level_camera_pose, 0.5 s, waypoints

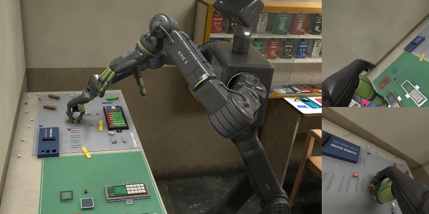R -333 826 1552, 0 100 0, -98 0 19, 13, tips 15 32 124, 24 60 125, 6 60 125, -10 40 61, -21 40 55. L -78 429 1001, 0 100 0, 100 0 7, 96, tips 15 12 123, 21 -106 124, 4 -106 125, -13 -107 122, -28 -104 102. Base. Camera 840, 3 43 90, 100 -7 0
R417706638500600500402500519013t500500500i500500500m500500500r500500500l500500500 L480607500500600500600500507096t500500500i500500500m500500500r500500500l500500500 B500500500

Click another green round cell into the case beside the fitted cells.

R418698639500600500403500524000t502518494i499491497m499492496r500501496l500501497
